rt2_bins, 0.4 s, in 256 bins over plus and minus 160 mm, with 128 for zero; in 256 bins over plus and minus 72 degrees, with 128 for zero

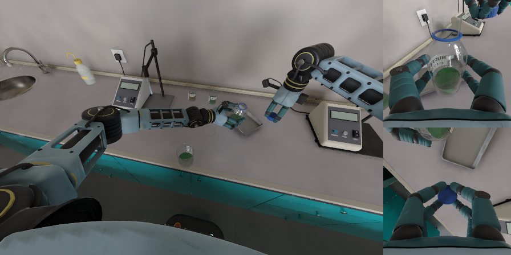R 555 -220 188, 0 0 -100, 88 -48 0, 4, tips 20 -8 129, 19 12 130, -19 15 130, -19 -15 130. L 596 -96 123, 49 -83 -25, -87 -46 -19, 59, tips 19 36 131, 19 -38 131, -19 -38 131, -19 38 131. Camera 129 16 579, 60 13 -79, 22 -98 0

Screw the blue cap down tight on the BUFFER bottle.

0 142 138 128 128 128 136 255 128 128 128 128 128 128 128 128 128 128 128 128 142 96 105 125 138 128 155 128 128 128 128 128 128 128 128 128 128 128 128
